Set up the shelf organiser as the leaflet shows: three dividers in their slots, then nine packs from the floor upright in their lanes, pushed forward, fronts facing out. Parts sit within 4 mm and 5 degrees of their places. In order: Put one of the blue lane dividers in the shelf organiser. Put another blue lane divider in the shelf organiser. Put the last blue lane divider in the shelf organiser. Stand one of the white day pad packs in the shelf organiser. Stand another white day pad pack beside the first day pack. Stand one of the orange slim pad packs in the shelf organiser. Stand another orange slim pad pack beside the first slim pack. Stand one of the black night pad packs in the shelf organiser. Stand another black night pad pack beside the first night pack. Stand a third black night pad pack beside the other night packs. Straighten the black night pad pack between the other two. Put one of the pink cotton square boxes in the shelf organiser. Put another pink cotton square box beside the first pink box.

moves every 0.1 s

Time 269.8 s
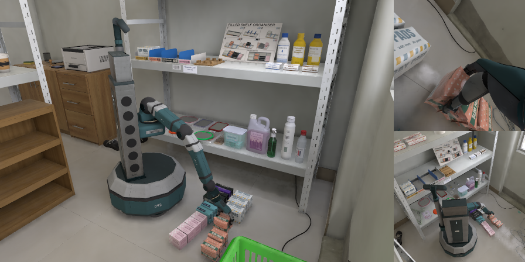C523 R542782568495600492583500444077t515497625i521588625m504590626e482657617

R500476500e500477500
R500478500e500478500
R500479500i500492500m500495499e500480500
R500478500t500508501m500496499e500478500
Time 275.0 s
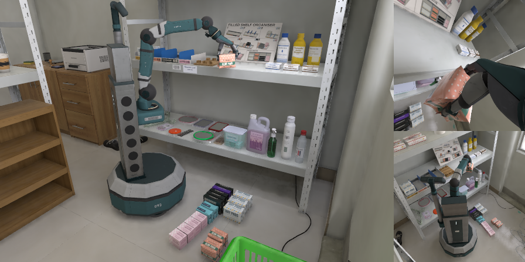C523 R549554671506599490599495512083t515491624i521589625m505590626e429523670

R519491566501486504500
R518496568500486504500
R517502566500487503500
R515507558501489502500
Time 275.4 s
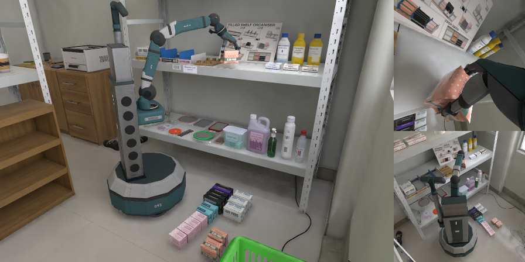C523 R556553697503599490595500531083t515491624i521589625m505590626e443525674

R510511546501492501500
R506515530501495500500
R504516516
R501512507
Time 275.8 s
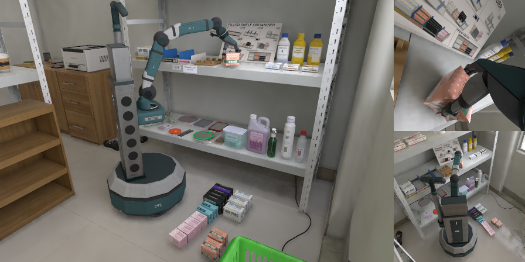C523 R559559707503600491593500536083t515491624i521589625m505590626e448527677

R500508503
hold
hold
hold
hold
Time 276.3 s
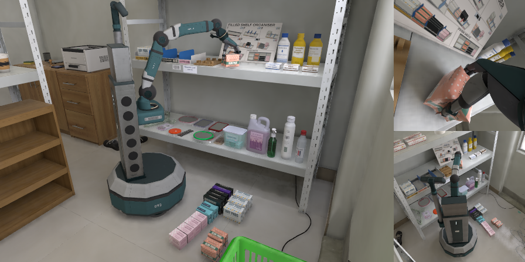C523 R559560708503600491593500536083t515491624i521589625m505590626e447527677

R500500500
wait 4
Ri500498501m500498500
Rt500503501i500501501m500502500
Rt500501501i500506501m500508500
Rt500500501i500508501m500511500
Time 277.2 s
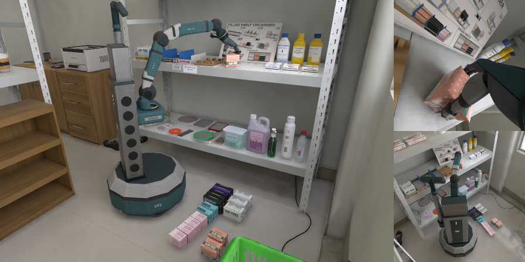C523 R559560708503600491593500536091t515490623i521595626m504596626e447527677

Ri500510500m500509500
Ri500508499m500507500
Ri500504499m500502500
R500500499503504501500
